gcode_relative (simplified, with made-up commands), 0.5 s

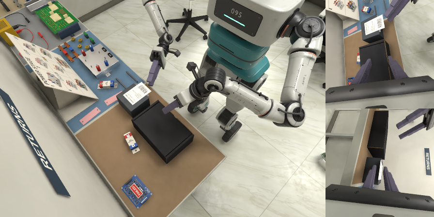R 475 -174 79, 87 47 -15, 17 0 98, 25. L 533 31 151, 29 -44 -85, -94 5 -34, 60. Base. Camera 835 330 888, -32 -38 -87, -72 69 -4

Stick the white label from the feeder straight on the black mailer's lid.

T1 G91 G1 X16.6 Y-0.6 Z-1.4
T2 G91 G1 X24.2 Y9.9 Z13.0 A0.0 B0.0 C0.0 S19.8
